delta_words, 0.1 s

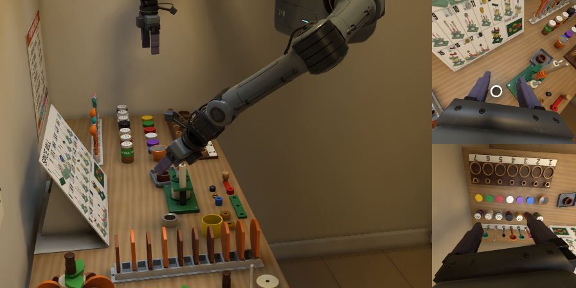R -234 525 2088, 0 100 0, 41 0 -91, 94. L -125 688 1438, -54 74 39, 58 0 81, 57. Base. Camera 868, 0 40 92, 100 -1 0

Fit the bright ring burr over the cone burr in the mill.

R right 0 L right 3 down 50 near 15 cw 6 B500500500
